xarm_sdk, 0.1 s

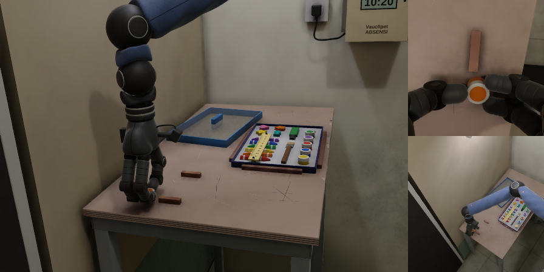R 847 -144 17, 0 0 -100, 0 100 0, 18, tips 0 -21 157, 15 19 160, -15 19 160. Base. Camera 464 622 437, 29 -90 -32, -96 -29 -5
arm.set_servo_cartesian([846.5, -144.1, 17.0, -180.0, -0.2, -179.8])
arm.set_gripper_position(98)
arm.move_thumb(0.0, -20.9, 157.5)
arm.move_index(15.2, 19.1, 159.6)
arm.move_middle(-15.2, 19.2, 159.8)
base.move(0.0, 0.0, 0.0)

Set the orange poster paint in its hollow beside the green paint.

arm.set_servo_cartesian([846.9, -144.4, 30.4, -180.0, -0.3, -179.8])
arm.set_gripper_position(15)
arm.move_thumb(0.0, -18.3, 156.0)
arm.move_index(15.2, 15.1, 158.6)
arm.move_middle(-15.2, 16.0, 158.7)
